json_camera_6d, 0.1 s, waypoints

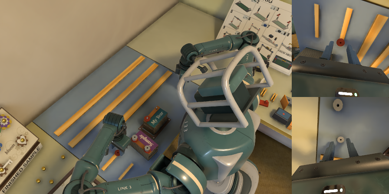R 181 -69 1340, -4 60 80, -14 79 -60, 35. L -117 215 1107, -3 61 79, -80 -49 35, 40. Base. Camera 1055, 3 -61 -79
{"right": {"position": [0.181, -0.069, 1.340], "rotation": [0.989, 0.135, -0.057, -0.142, 0.785, -0.602], "gripper": 0.035}, "left": {"position": [-0.117, 0.215, 1.107], "rotation": [-0.605, 0.621, -0.498, -0.796, -0.492, 0.354], "gripper": 0.040}, "base": [0.000, 0.000, 0.000]}

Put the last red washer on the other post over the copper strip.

{"right": {"position": [0.181, -0.069, 1.340], "rotation": [0.989, 0.134, -0.058, -0.142, 0.786, -0.602], "gripper": 0.035}, "left": {"position": [-0.117, 0.219, 1.110], "rotation": [-0.606, 0.619, -0.500, -0.795, -0.493, 0.354], "gripper": 0.040}, "base": [0.000, 0.000, 0.000]}
